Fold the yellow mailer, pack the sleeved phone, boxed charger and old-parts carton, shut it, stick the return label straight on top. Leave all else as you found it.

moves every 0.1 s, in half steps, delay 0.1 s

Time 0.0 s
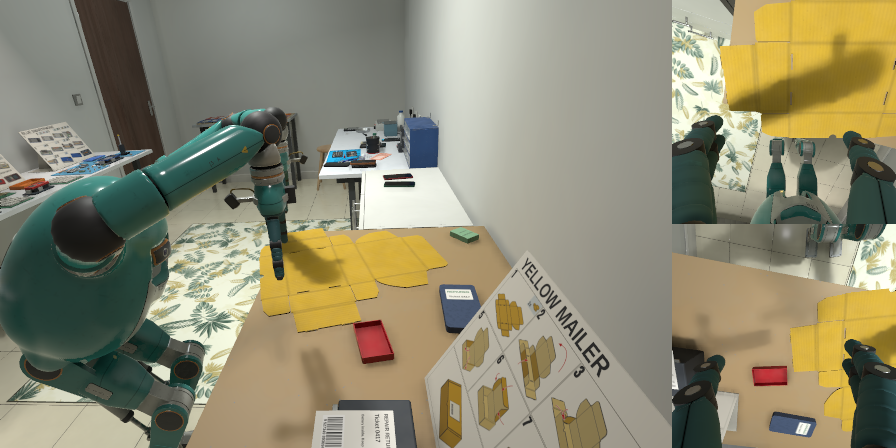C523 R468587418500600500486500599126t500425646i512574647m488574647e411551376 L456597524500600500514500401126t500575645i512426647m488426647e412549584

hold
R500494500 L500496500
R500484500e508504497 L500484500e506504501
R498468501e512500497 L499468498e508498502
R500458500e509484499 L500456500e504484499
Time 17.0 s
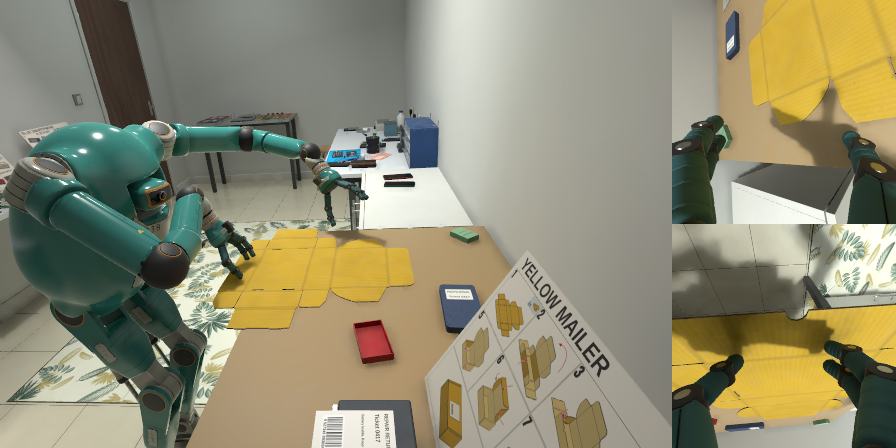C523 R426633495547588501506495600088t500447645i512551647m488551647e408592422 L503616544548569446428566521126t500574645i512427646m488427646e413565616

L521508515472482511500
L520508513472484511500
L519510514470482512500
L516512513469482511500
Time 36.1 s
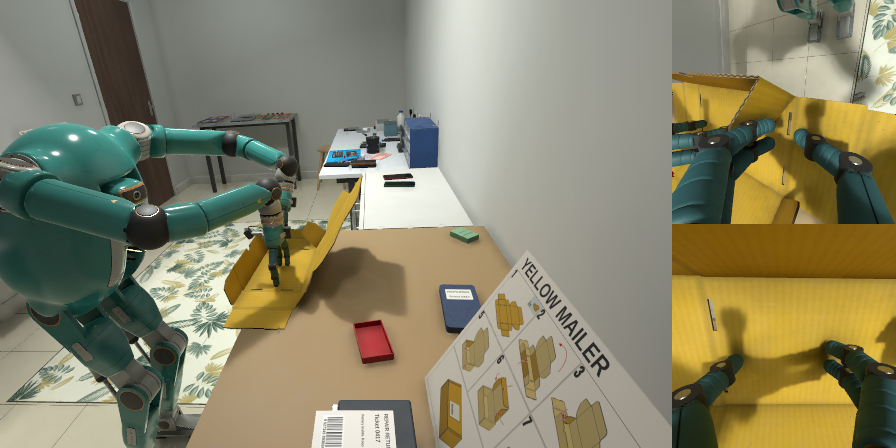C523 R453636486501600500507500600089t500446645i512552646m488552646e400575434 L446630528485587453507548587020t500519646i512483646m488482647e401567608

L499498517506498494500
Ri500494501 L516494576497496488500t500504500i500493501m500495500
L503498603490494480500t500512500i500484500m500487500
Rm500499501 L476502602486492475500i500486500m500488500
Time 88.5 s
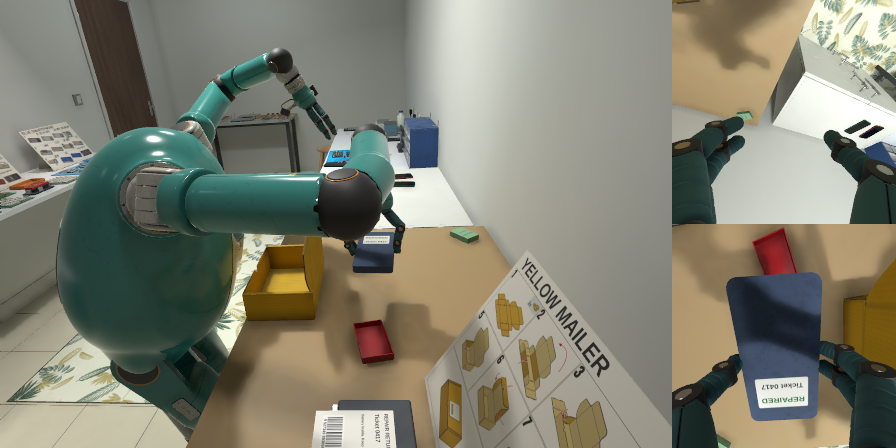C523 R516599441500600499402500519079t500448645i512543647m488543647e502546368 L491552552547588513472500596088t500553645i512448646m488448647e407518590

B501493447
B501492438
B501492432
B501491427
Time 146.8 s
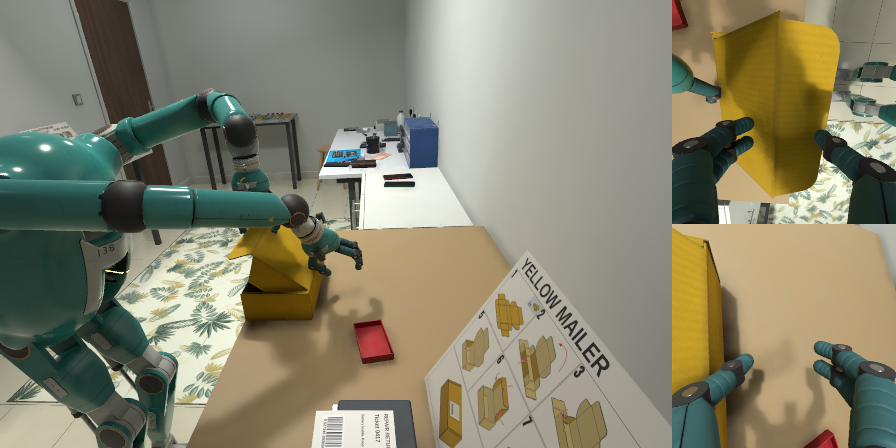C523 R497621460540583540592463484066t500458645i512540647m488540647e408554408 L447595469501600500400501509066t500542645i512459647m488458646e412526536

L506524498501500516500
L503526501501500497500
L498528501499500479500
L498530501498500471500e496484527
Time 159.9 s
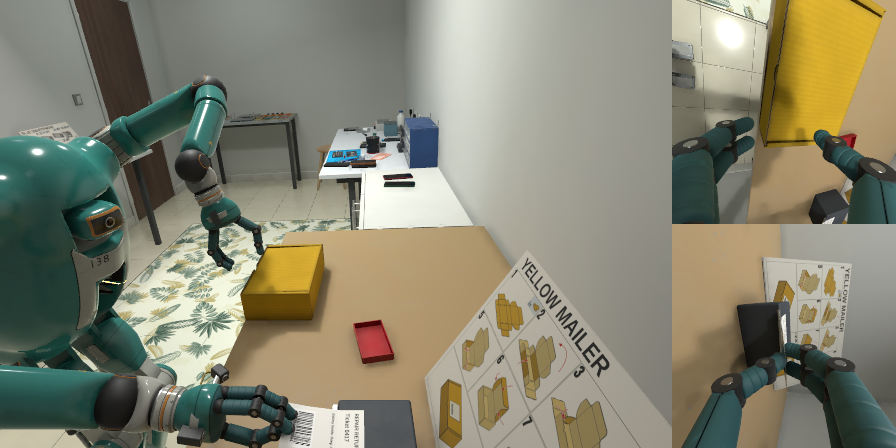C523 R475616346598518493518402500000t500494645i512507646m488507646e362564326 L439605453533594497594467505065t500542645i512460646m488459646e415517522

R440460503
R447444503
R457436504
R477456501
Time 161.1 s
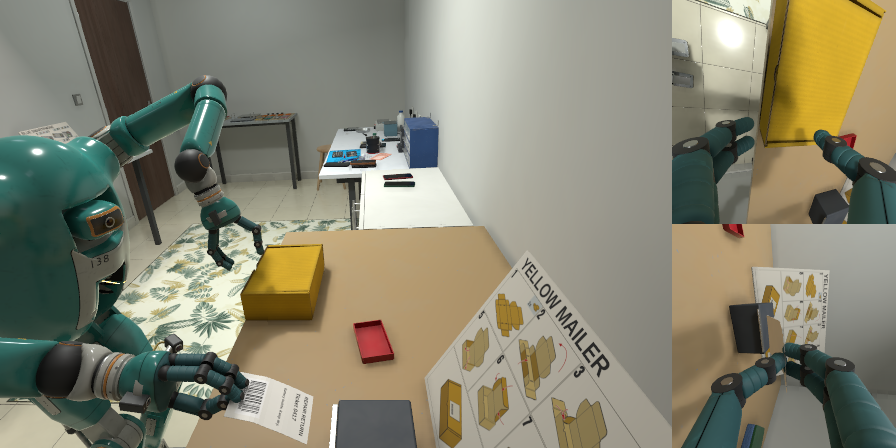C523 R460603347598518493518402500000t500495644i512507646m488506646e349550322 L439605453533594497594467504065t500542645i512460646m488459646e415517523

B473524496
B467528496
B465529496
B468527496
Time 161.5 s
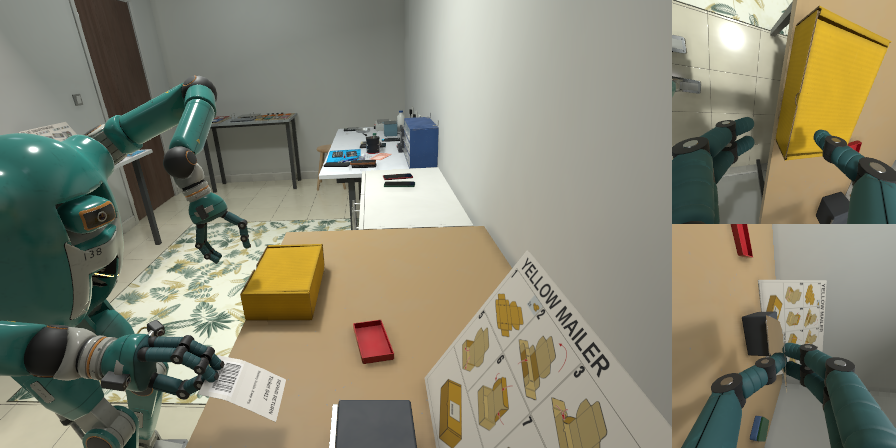C523 R447602358598518492518402500000t500495644i512507646m488506646e337550332 L427605464533594496594467504065t500542645i512460646m488459646e405517532

B474522497
B483515498
B493507499
hold
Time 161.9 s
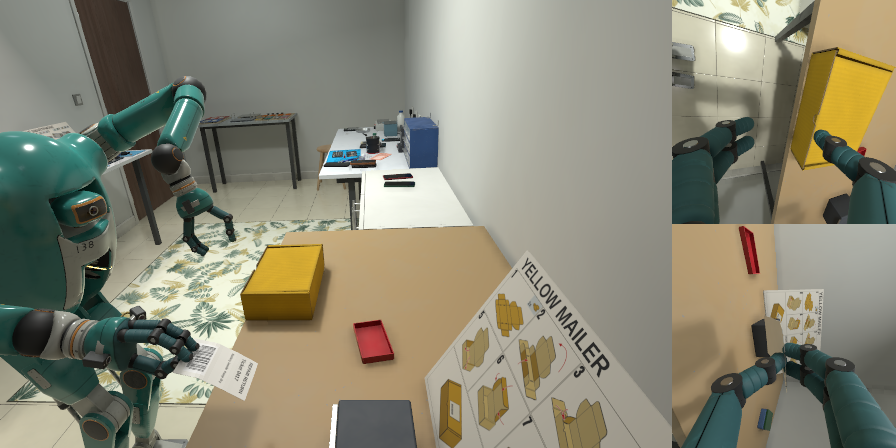C523 R436602367598518491518402500000t500495644i512507646m488506646e325550342 L417605473533594496594467503065t500542645i512460646m488459646e395517542

hold
hold
hold
hold
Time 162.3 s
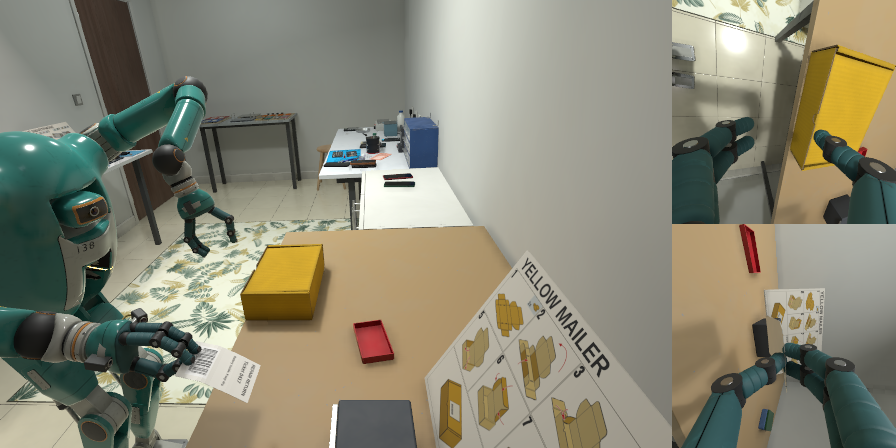C523 R437602366598518491518402499000t500495644i512507646m488506646e325550343 L418605472533594496594467503065t500542645i512460646m488459646e395517542

hold
hold
R506500542 L541498512492504498500
R511498583 L582494523486506497500
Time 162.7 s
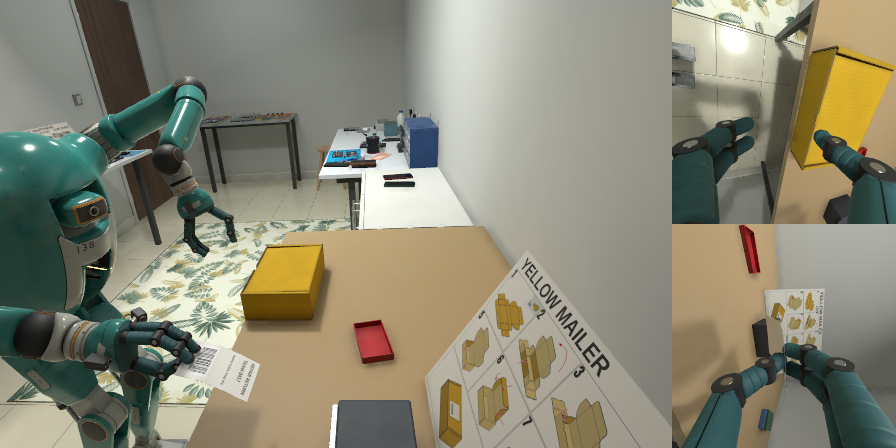C523 R437602366598518491518402499000t500495644i512507646m488506646e325550343 L419605472533594495594467502065t500542645i512460646m488459646e395517542

R514496603 L597494532482508498500
R516496602e555534519 L596494530482508498500e501524552
R515498600e561536524 L595494529482508495500e500526543
R514498598e563540531 L596494526482508495500e502532537
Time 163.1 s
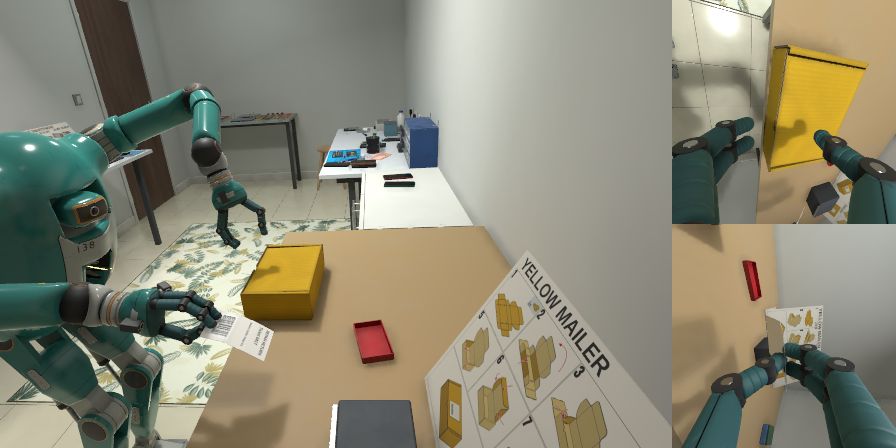C523 R441602388598518491518402499000t500495644i512507646m488506646e335557345 L440604478534592481594466502065t500542645i512460646m488459646e396522554

R514500598e563540535 L594496527481508496500e504538531
R514500598e566542543 L595496529481508496500
R514496598e565540548 L595494529482508495500
R514496598e565540556 L595496529483508497500
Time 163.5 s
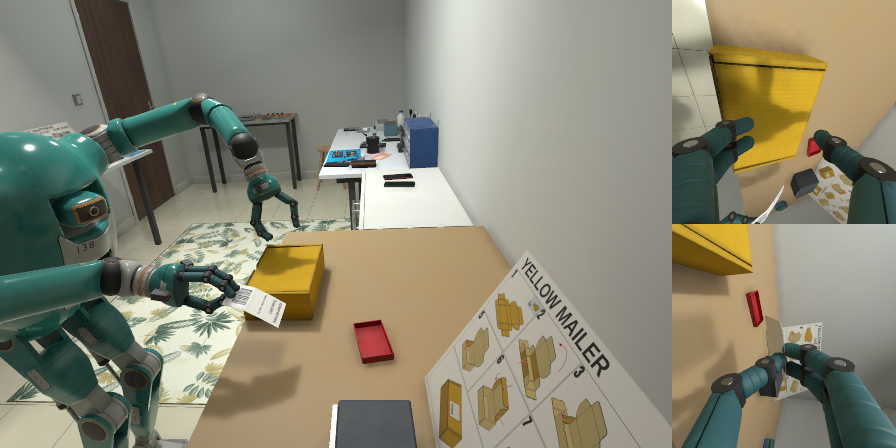C523 R444601410598518491518402499000t500495644i512507646m488506646e349565353 L461602483534588466593464501065t500542645i512460646m488459646e397530561

R513498597e565538563 L594494527483508497500
R513498597e563534567 L587496524483508497500
R514498598e560532573 L554498517490504495500
R516498597e556528578 L519498507
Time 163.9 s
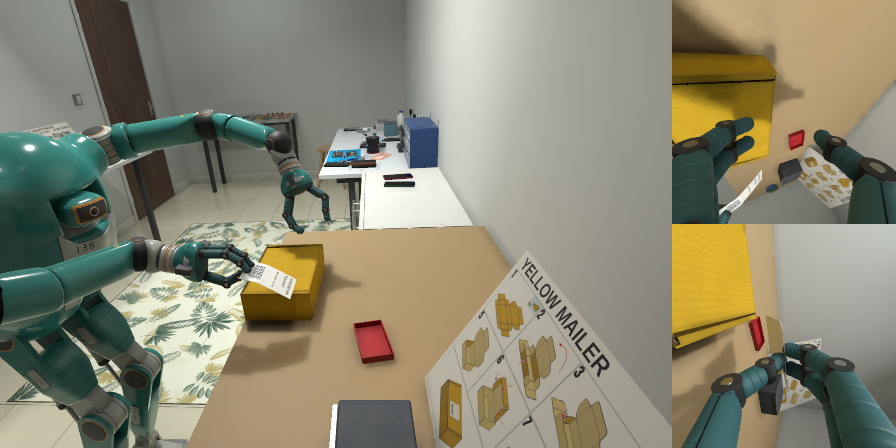C523 R447601431598518491518402499000t500495644i512507646m488506646e363574366 L480602488533582454593463501065t500542645i512460646m488459646e399542559

R511498598e552526583
R511498598e547522586 L500500500500500500500
R513498597500500500500e539518589 L500500500
R514498591e532514586
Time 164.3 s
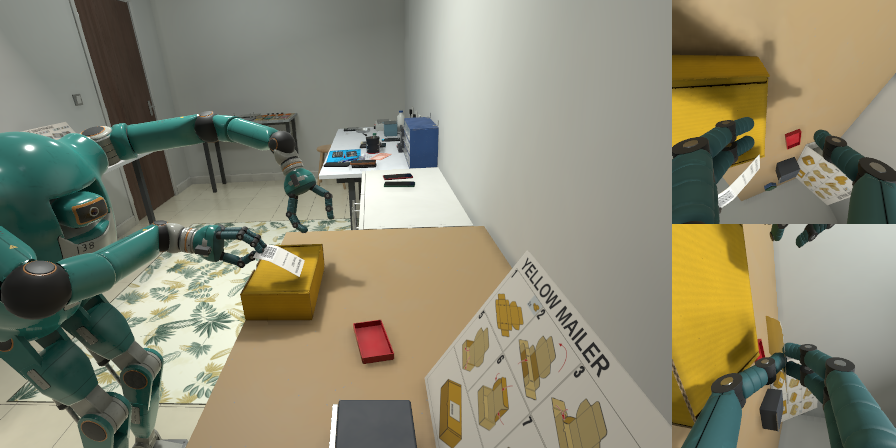C523 R450600453598517491517402499000t500495644i512507646m488506646e374579384 L481601489534581453592462501065t500542645i512460646m488459646e399544558

R508500557e519508555
R501500521
hold
hold
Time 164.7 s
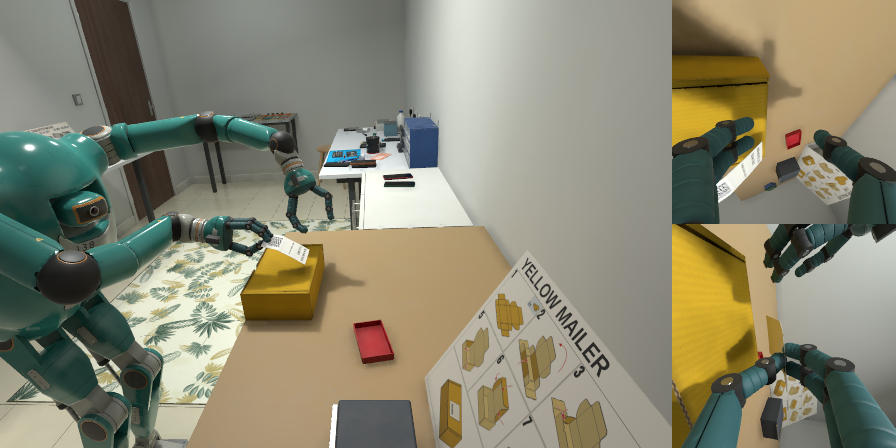C523 R452600463598517490517402499000t500495644i512507646m488506646e379581396 L481601489534582453592462501065t500542645i512460646m488459646e399544558

hold
hold
R501500497
hold
hold
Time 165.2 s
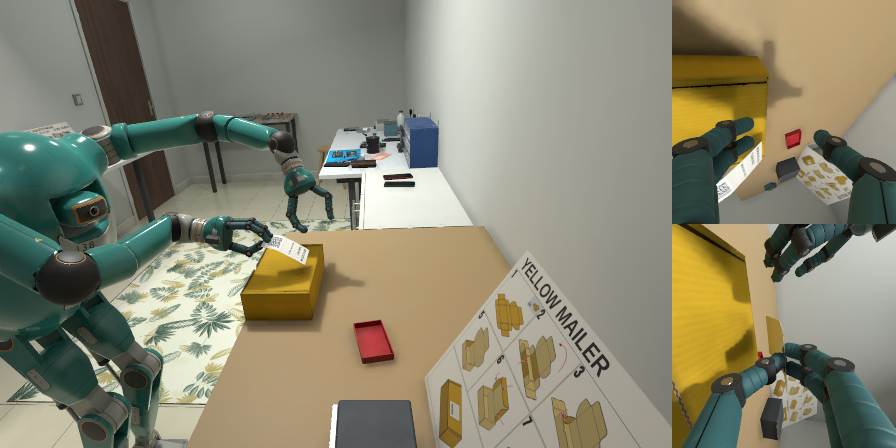C523 R452600463598517491517402499000t500495644i512507646m488506646e379581396 L481601489534581453592462501065t500542645i512460646m488459646e399544558

hold
R499518498
R499534498501502502500
R494538499501502509500
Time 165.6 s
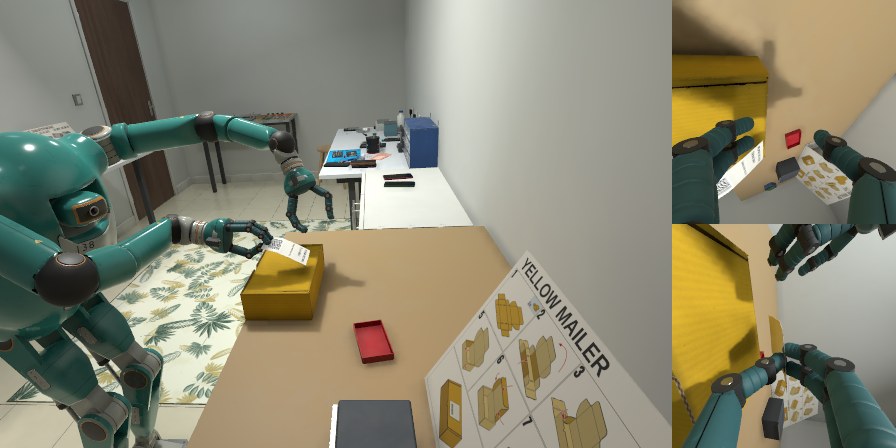C523 R451603462598518491518402499000t500495644i512507646m488506646e379582396 L481601489534581453592461501065t500542645i512460646m488459646e399544558

R493532500501500516500 L499502491
R491530501502500525500e502494499 L493508457
R493526500502500532500e506488498 L489516417
R494520499504500536500e506486498 L486518397
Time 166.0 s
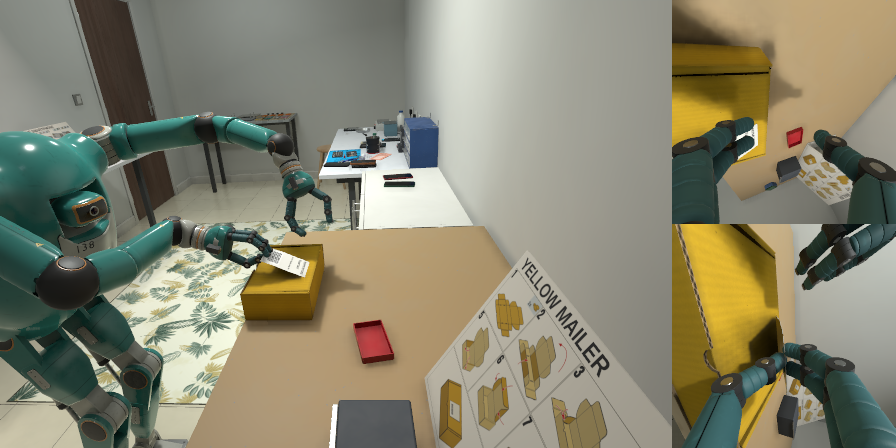C523 R450610462594532490532405498000t500495644i512507646m488506646e378584396 L480603482534581453592462501065t500542645i512460646m488459646e400544556

R496520501503500534500t500514493i500487494e504488499 L484522398
R498508501501500521500e503490501 L488522419
Re502496499 L491532446
R500502500501500502500 L496540472
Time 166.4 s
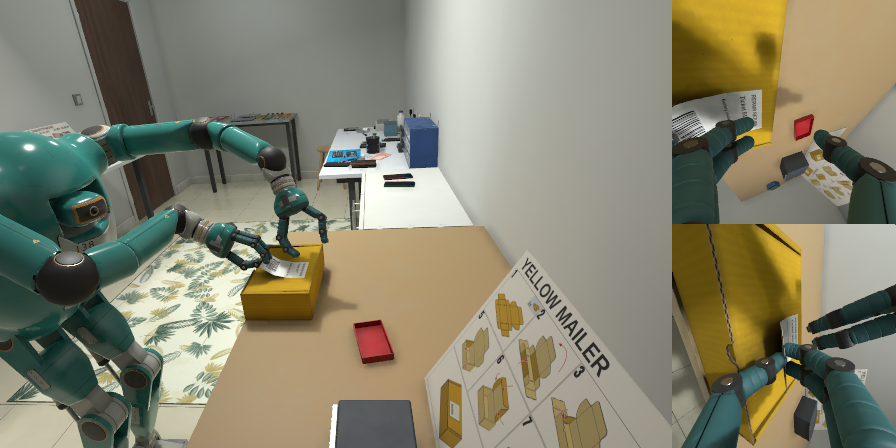C523 R449614462586550491550413496000t500494645i512507646m488506646e379581396 L477608463534582453592462500065t500542645i512460646m488459646e402546540

L498540487
L501530494
L501522497
L502520499i500497501
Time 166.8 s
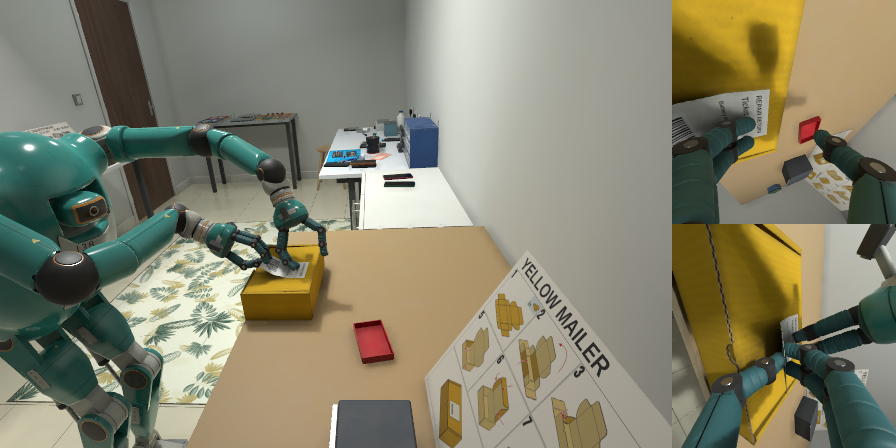C523 R449614462586550491550413495000t500494645i512506646m488506646e379581396 L476613460534581453592462501064t500542645i512462645m488459646e402550536

Li500495502
Li500494503
Li500493503
L503516501i500492503
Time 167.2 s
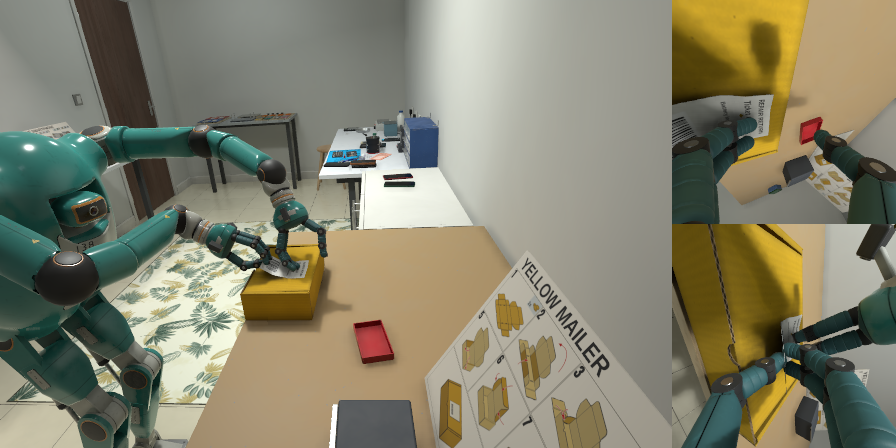C523 R449614462586550491550413495000t500494645i512506646m488506646e379581396 L476614460534582453593462501063t500542645i512463645m488459646e402551536

Li500491503
Rt500511494i500490495m500490495 Li500490503
Rt500504499i500497499m500497499 Li500489503
Rt500499500i500501500m500501500 Li500488503
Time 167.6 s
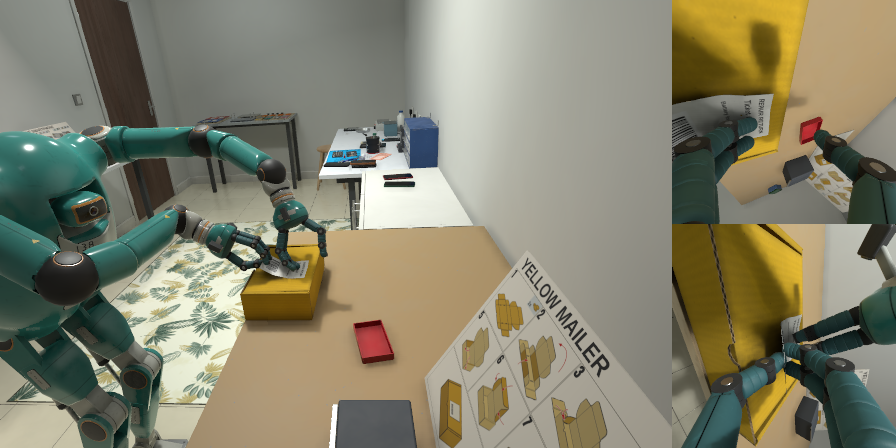C523 R449614462586550491550413495000t500494645i512507646m488507646e379581396 L476614460534582453593462501063t500542645i512463646m488459646e402551536

Rt500498500i500502500m500502500 Li500487502
Rt500497500i500503500m500503500 Li500486502
Rt500496500i500504500m500504500 Li500485502
Rt500490500i500508500m500508500 Li500485502
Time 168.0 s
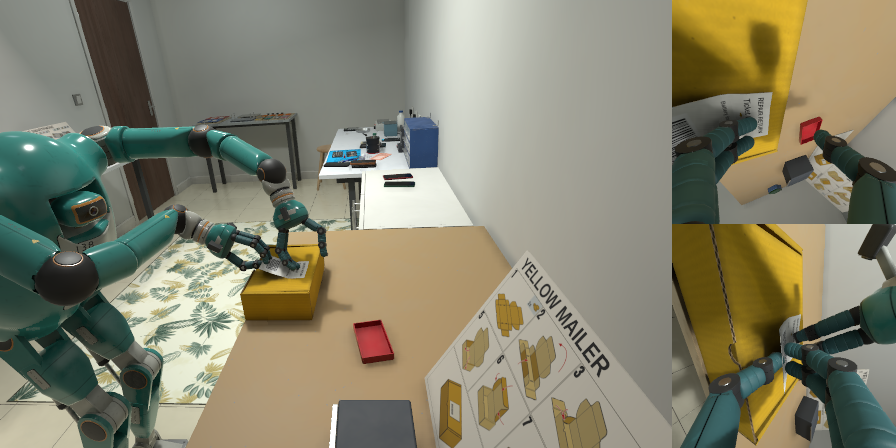C523 R449614462586550491550413495001t500491645i512509646m488509646e379582396 L476613460534582453593462501064t500542645i512463646m488459646e402551536

Rt500489500i500507500m500507500 Li500484502
Rt500490499 Li500483501
Rt500493499i500503500m500503500 L502520499
Li500482501
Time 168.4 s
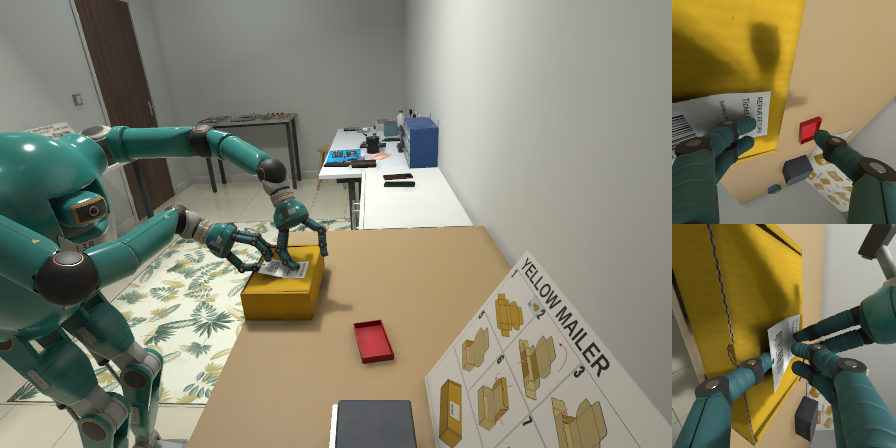C523 R449614462586550491550413495019t500480645i512516646m488516647e379581396 L476613460534582453593462501064t500542645i512462646m488459646e402551536

R498500501t500498500
Rt500499500 Li500482501
Rt500500501
R496502501t500501500 Li500481501
R482502502t500502500
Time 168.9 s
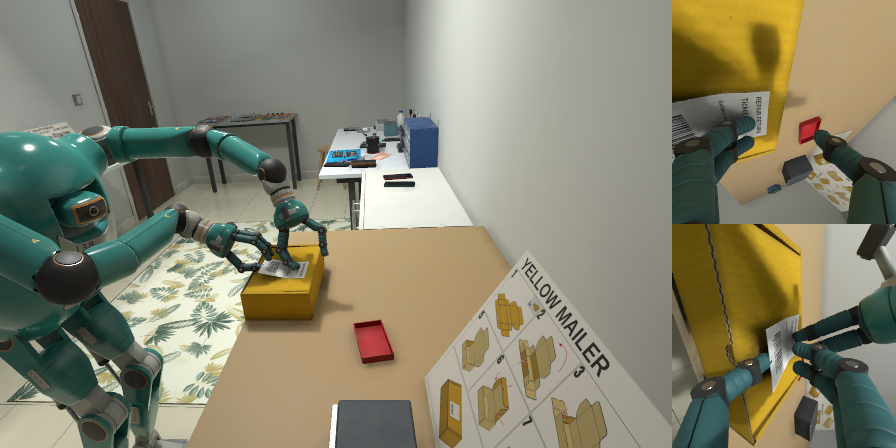C523 R449614462586550491550413495022t500478645i512517646m488517646e379581396 L476613460534582453593462501065t500542645i512461646m488459646e402551536

R469500504t500503500
R458500506 Li500482500
R453496502t500497499i500505500m500505500
R453486483t500487498i500514500m500514500e493494474 Li500492501
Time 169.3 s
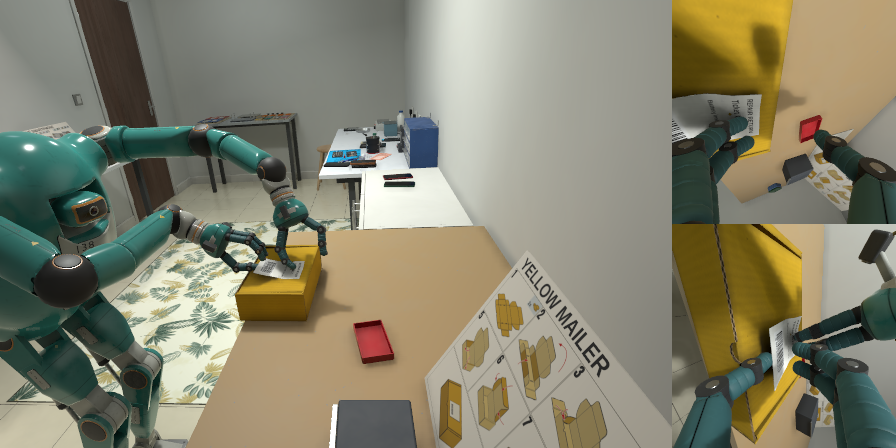C523 R444614463587549491549413495020t500480647i512517646m488517646e378583395 L476612459533582453593463501070t500542645i512451646m488459646e402550535

R453472461t500483498i500515500m500515500e489482454 L509530503i500499502
R456462447t500488499i500512500m500512500 L524530504i500506503
R466464444t500496500 L535528503503500493500i500509503
R468466444 L517530503504500495500i500514504
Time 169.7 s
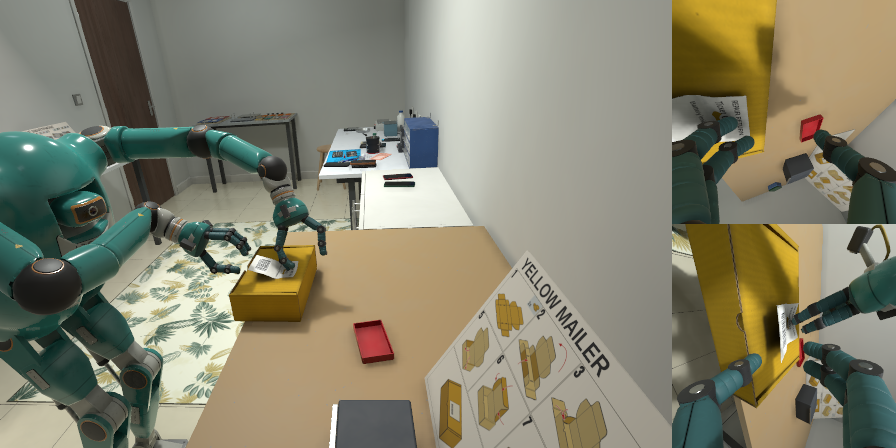C523 R434608456586550491549413495048t500465645i512531647m488531647e375580387 L476612459531582453594465501075t500542645i512441645m488459646e401551533

R471470448 L486532504506502498500i500521504
R482482469 L467532507504502499500i500523503
L465528509504502499500i500519502
L479524509504502499500i500511501e500490522
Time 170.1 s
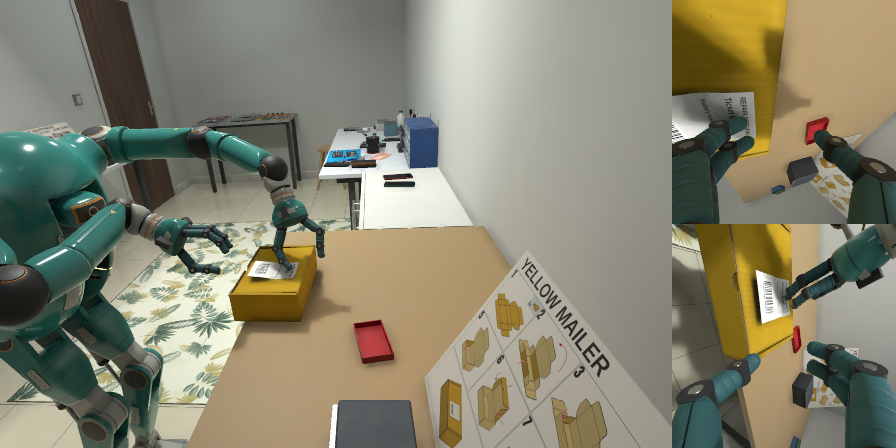C523 R427602446586550491550413495050t500465645i512533647m488533647e371577377 L473613459527585454595469499067t500542645i512457647m488459646e402551534

L495518508
Li500497501
Li500494501
Li500492501
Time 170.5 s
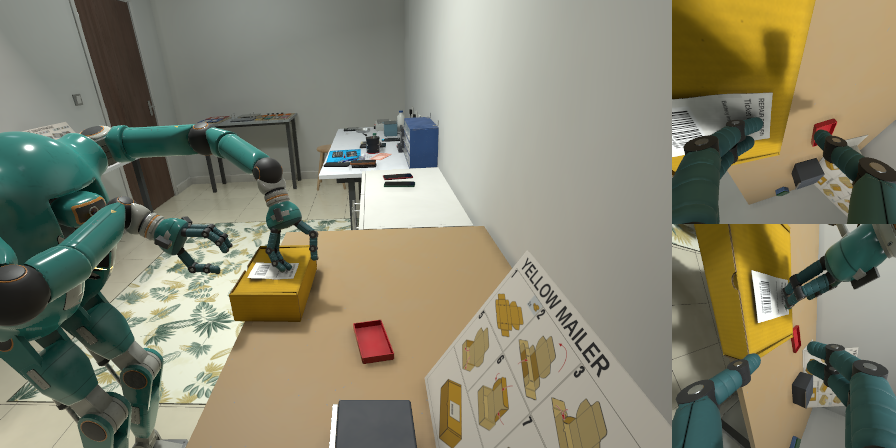C523 R427602446586550491550413495050t500465645i512533647m488533647e371577377 L470614459527585455595469498061t500542645i512469647m488459646e402549536

Li500491500
Li500489500
R504504499 Li500488500
Li500487501
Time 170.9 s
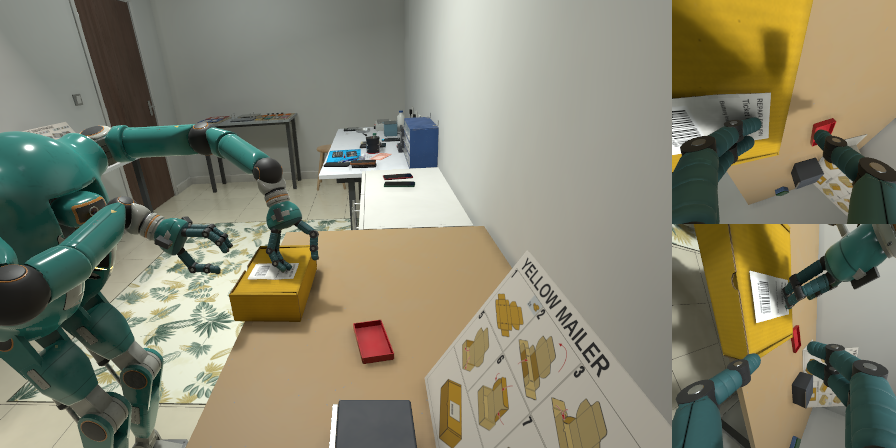C523 R428602446586550491550413495050t500465645i512533647m488533647e371577377 L470614459527585455595469498062t500542645i512468646m488459646e402549536

Li500486501
Li500485501
Li500484501
R501514509499500496500t500508500i500492500m500492500e503506508 L505516504i500482501
R501538523498500487500t500511500i500488500m500488500e503528522 L517516503i500482501
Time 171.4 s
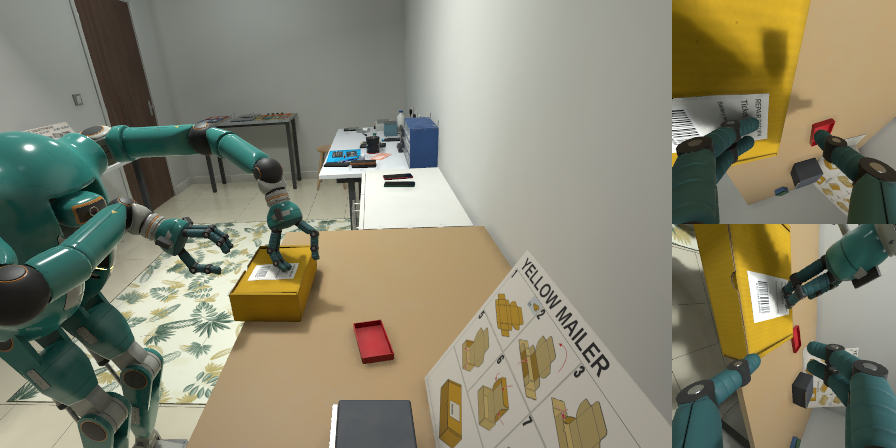C523 R428602446586550491550413495050t500465645i512533647m488533647e371577377 L471614459528585455595468498063t500542645i512465646m488459646e402549536

R500556533497500481500t500512500i500488500m500488500e500546533 L525518502i500482501
R500560533499500479500t500511500i500488500m500488500e498552537 L530520502
R503560534499500479500t500504499i500497499m500497499e496552538 L533522500
R503560534499500479500t500513496i500490497m500490497e496550541 L535524499i500496502
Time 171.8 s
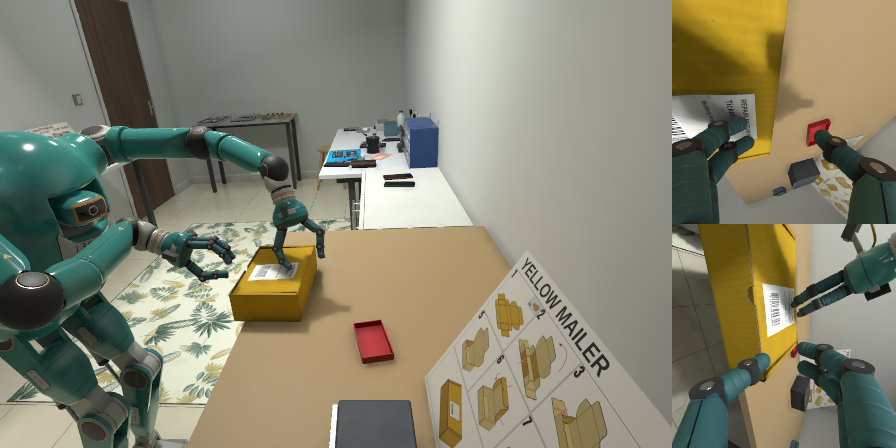C523 R428611452592538490538408497026t500478645i512521647m488521647e371585383 L475613459526585455595470498070t500542645i512450646m488459646e401552530

R503558534499500479500t500501500i500498500m500498500e495546544 L529516500i500503502
R503558534499500479500t500511497i500491498m500491498e493546545 L519496500i500510503
R510548529498500482500t500498502i500501501m500501501e495536539 L513486501i500516503
R518532520498500489500t500506499i500495499m500495499 Li500515502
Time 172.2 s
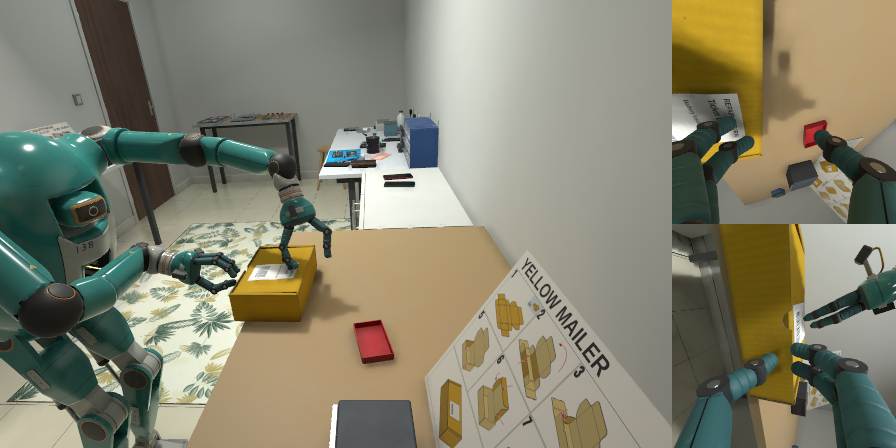C523 R428624459597523489523403498013t500485644i512515645m488515646e370596393 L478612459525586456596472498073t500542645i512444646m488459646e400554521

R522518512499500496500t500495503i500503502m500503502 L503494501i500510500
R528514506t500496502 Li500505499
R537512502500500500500i500505502m500505502 L502502499
R540512503
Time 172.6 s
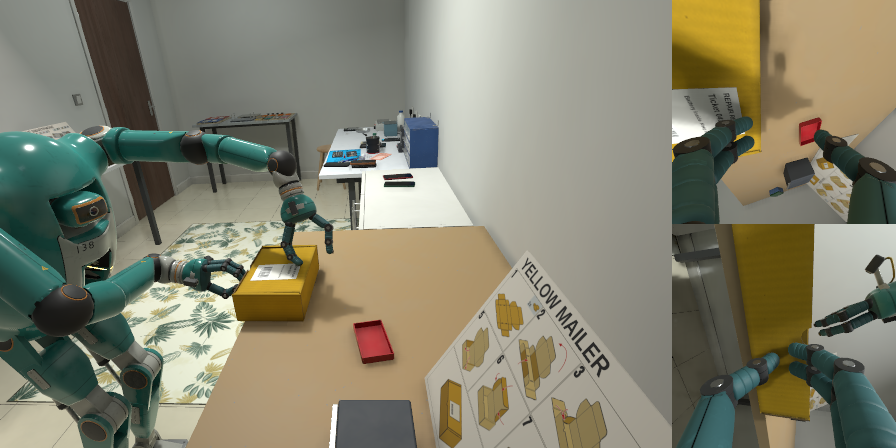C523 R433629462598518489518402499011t500485645i512513646m488513646e370598397 L480610459527585456595469498066t500542645i512459647m488459646e400552523

R530510502i500504501
hold
R503502501
Re504494502
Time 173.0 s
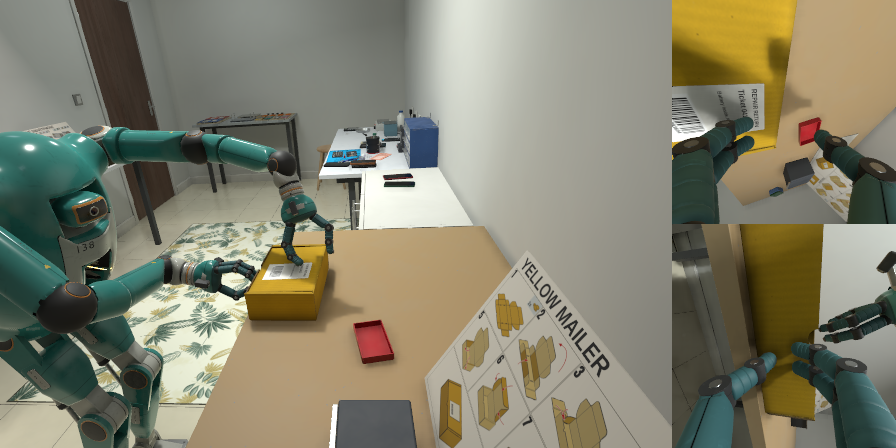C523 R439630463598517489517402499016t500483646i512516647m488516647e370598399 L480610459527585456595468498066t500542645i512459647m488459646e400552523

hold
hold
hold
hold
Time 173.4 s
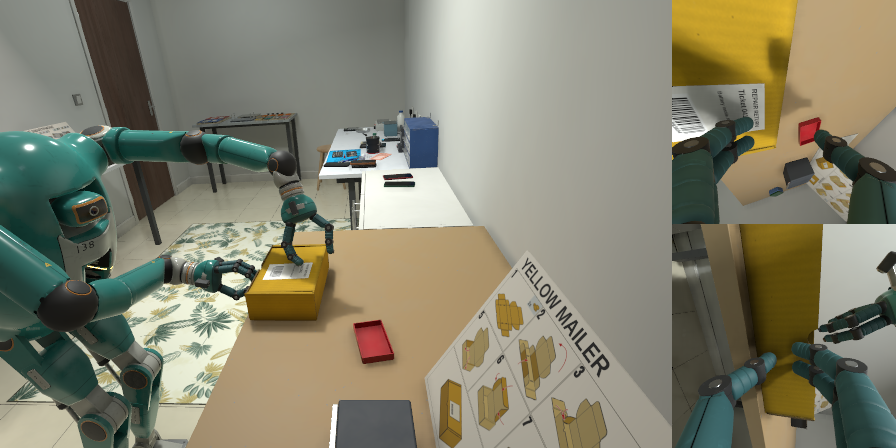C523 R439630463598518489518402499017t500483646i512517647m488517647e371597399 L480610459527585456595469498066t500542645i512459647m488459646e400552523

R499502498m500499500 L499504498
hold
Ri500499500
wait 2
R504500502 L517520496496500491500
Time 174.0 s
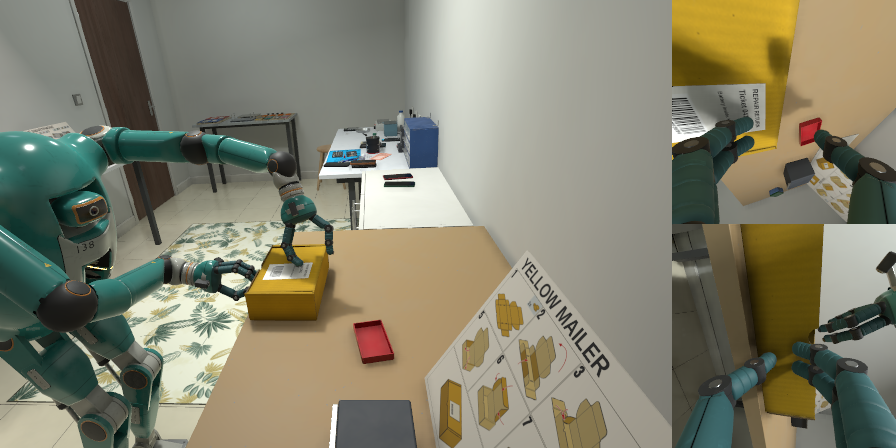C523 R439630463598518489518402499016t500483646i512517647m488516647e371597399 L480611459527585456595469498066t500542645i512459647m488459646e400553523

R509498503 L530534495494500483500
R508498502 L522528497495500489500
L508520502
L489520502502500503500
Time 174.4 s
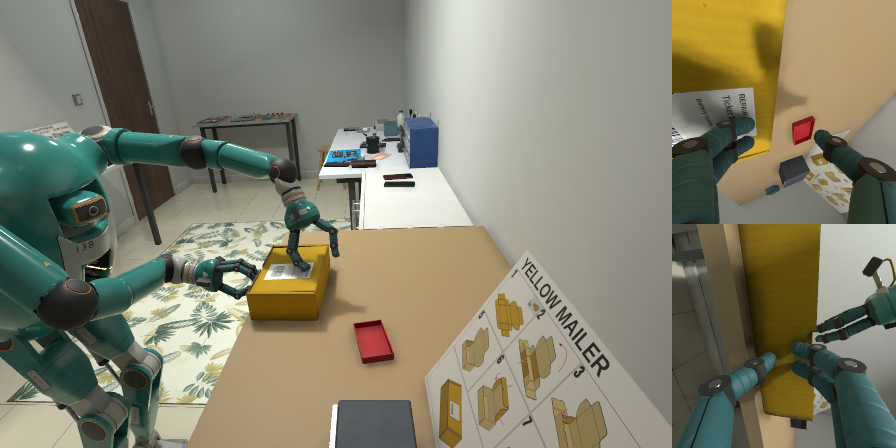C523 R440630463598517489517402499016t500483646i512516647m488516647e371597399 L483613458533581452592462499065t500542645i512461645m488459646e399556521

L472520501504500507500i500496502
L462516503504502507500i500491502
L454512506504502509500i500485503
L451512506505502511500i500481503
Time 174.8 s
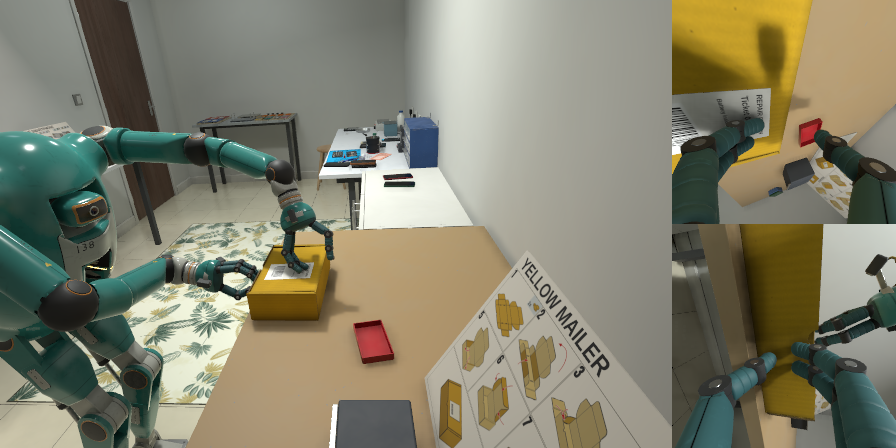C523 R440630463598518489518402499016t500483646i512516647m488516647e371597399 L479615458530583454594465498060t500542645i512471645m488459646e401554528

L453514505505504511500i500479502e504482531
L454514503504504509500i500478502
L452514503505502511500i500476501
L450516504505502511500i500475501
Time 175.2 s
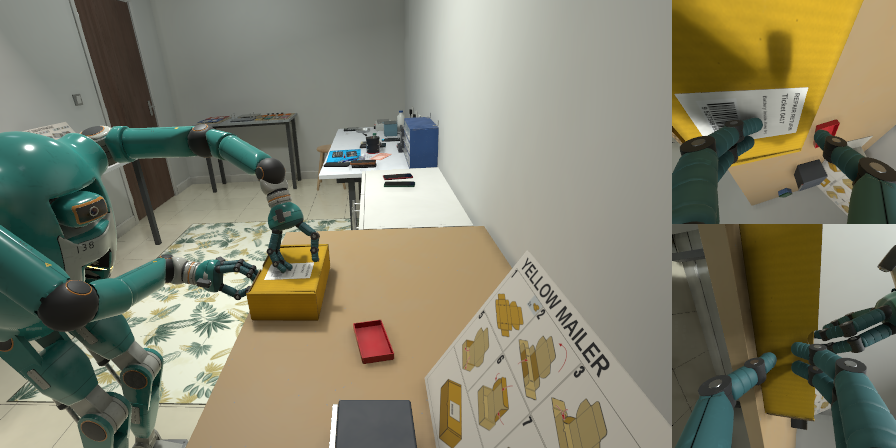C523 R440630463598518489518402499016t500483646i512516647m488516647e371597399 L469615459524586456596472496061t500542645i512468645m488459646e402550535

L454518503505502511500i500475500
L471516502i500476500
L485516503i500476500
hold
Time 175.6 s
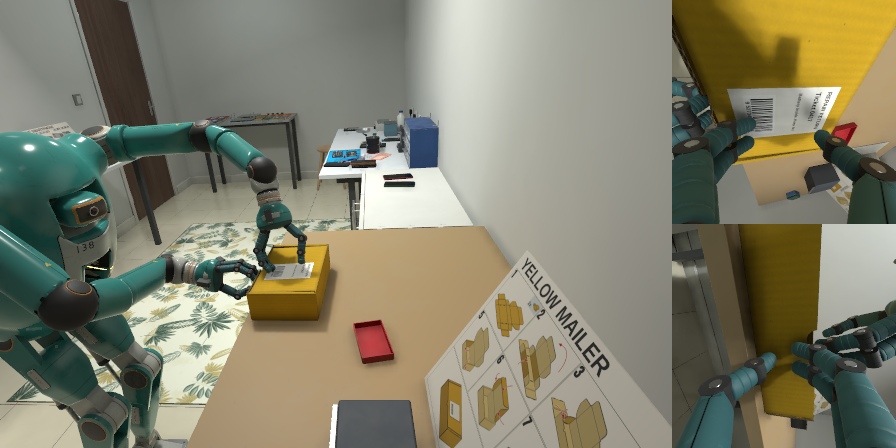C523 R440630463598518489518402499016t500483646i512516647m488516647e371597399 L461615459518589457597478495065t500542645i512461646m488459646e402548539

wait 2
Li500480500
R503498501
hold
R503498501i500501500 Li500481500
Rm500501500
hold
Li500482500
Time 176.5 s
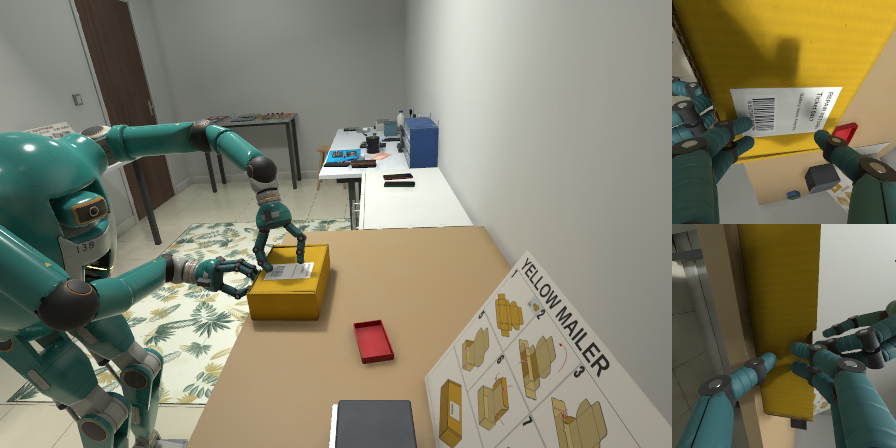C523 R440630463598518489518402499015t500483646i512515646m488515647e371597399 L461615460517589457598479495066t500542645i512458646m488459646e402547539

R487494492t500492500i500510500m500510500 L492494503t500509500i500473498m500491500
R456482476t500484500i500521500m500521500 L486454507t500512500i500468496m500488500e498462518
R447466458t500477500i500525500m500525500 L490426528i500480497e495446539
R465452442t500480500i500520500m500520500 L499428560i500506500e490454561
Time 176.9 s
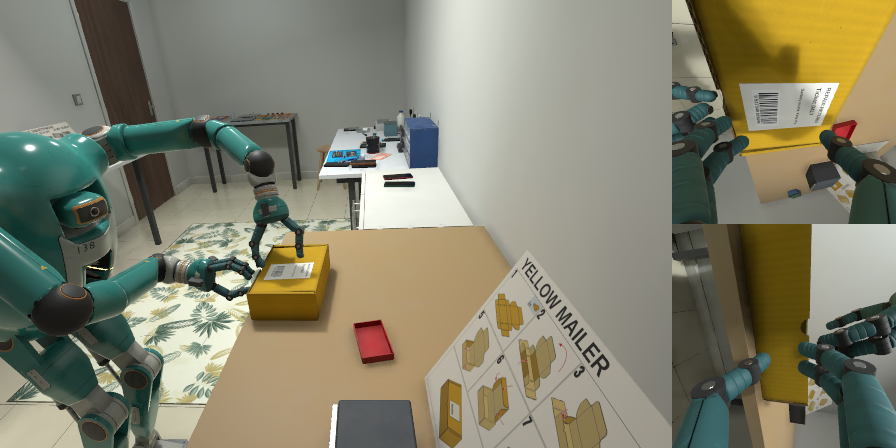C523 R434627460598518489518402499037t500473646i512528647m488527647e370597396 L459608461517589458598479494092t500550645i512432645m488451647e402544541

R481448434 L506454587i500516502e488474573
R490442433 L513462597i500516502e484480575
R490444433 L513466597e483484569
R489446431 L511468598e480488565
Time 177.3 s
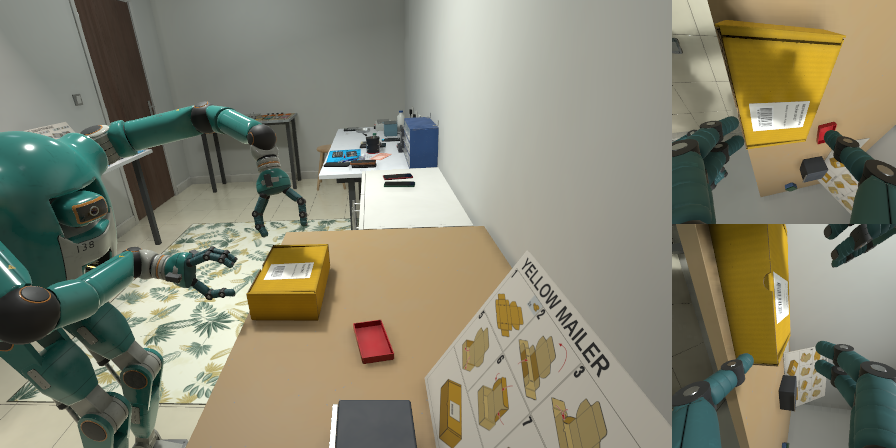C523 R430615446598518489518402499068t500457646i512543647m488542647e367589381 L461598480518589458597478494090t500554645i512445646m488448646e399536555

R490442433 L510464596e478488562
R490442433 L508468597e478490557
R491458449 L508470597e476492554
R496480476 L508464597e475490550
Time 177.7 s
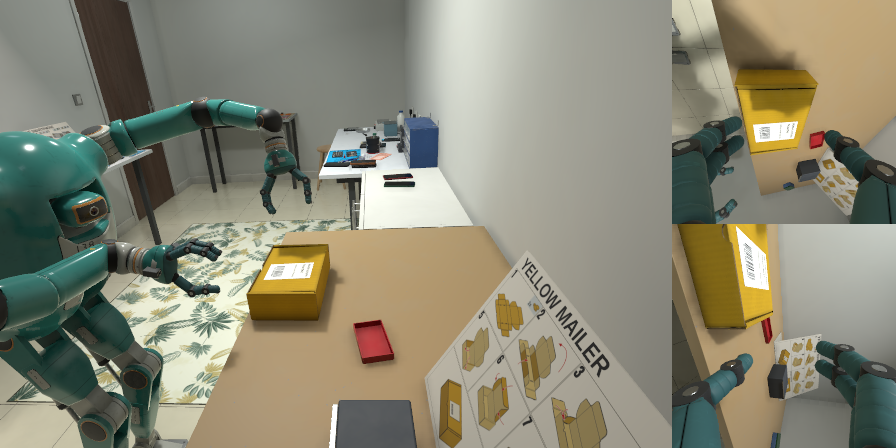C523 R427602431598518489518402499069t500457646i512543647m488543647e361577366 L463590501517589458597478494090t500554645i512447646m488448646e394534570

R499498496 L504476576e481494536
L502490537
L502498506
hold
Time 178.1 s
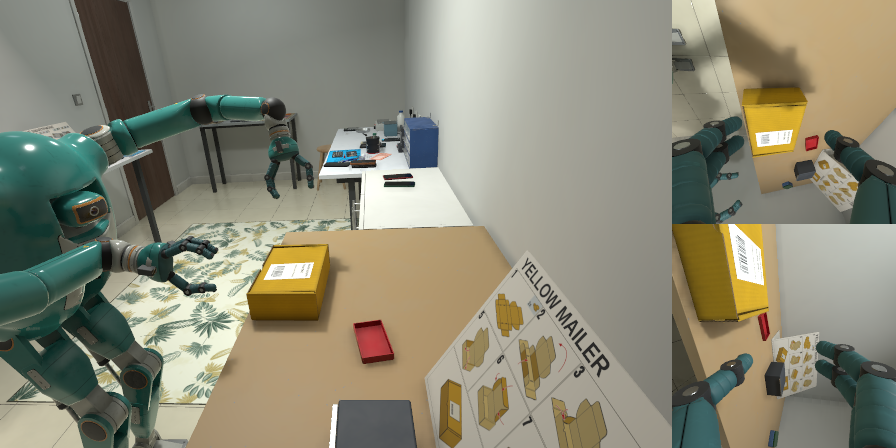C523 R427601430598518489518402499069t500457646i512543647m488543647e360574364 L464585514517589458597478494090t500554645i512447646m488448646e390532578

hold
hold
hold
L501500502
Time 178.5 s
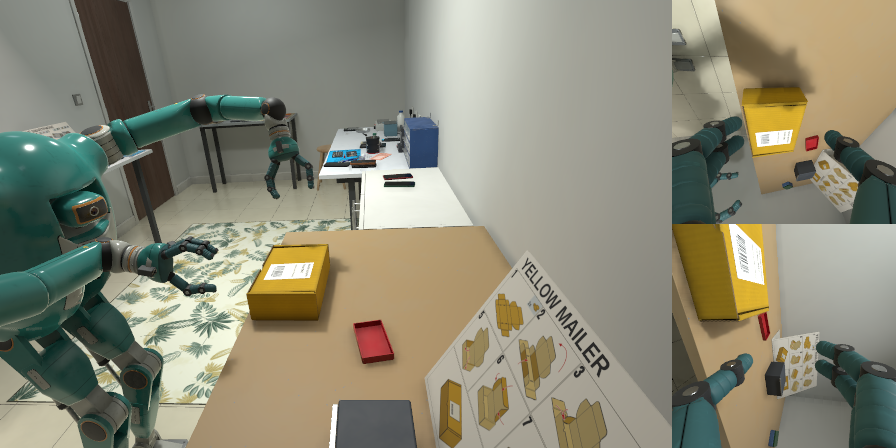C523 R427601429598518489518402499069t500457646i512543647m488543647e360574364 L464585514517589458597478494090t500554645i512447646m488448646e390532577

hold
hold
hold
hold
